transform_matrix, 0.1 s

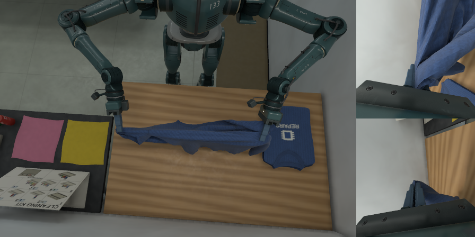R 600 -282 1179, 85 9 -52, -52 -5 -85, 3. L 599 286 1172, 84 -10 -53, -52 5 -85, 6. Base. Camera 731 -31 2018, -22 -2 -98, -7 100 -1
right matrix: 0.108 -0.521 0.846 0.600 -0.994 -0.052 0.095 -0.282 -0.006 -0.852 -0.524 1.179; gripper: 0.003
left matrix: -0.117 -0.524 0.843 0.599 -0.993 0.055 -0.104 0.286 0.009 -0.850 -0.527 1.172; gripper: 0.006
base: 0.000 0.000 0.000

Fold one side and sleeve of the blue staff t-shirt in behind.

right matrix: 0.090 -0.594 0.799 0.563 -0.996 -0.054 0.072 -0.287 0.000 -0.803 -0.596 1.144; gripper: 0.000
left matrix: -0.099 -0.598 0.795 0.560 -0.995 0.054 -0.083 0.290 0.007 -0.799 -0.601 1.138; gripper: 0.005
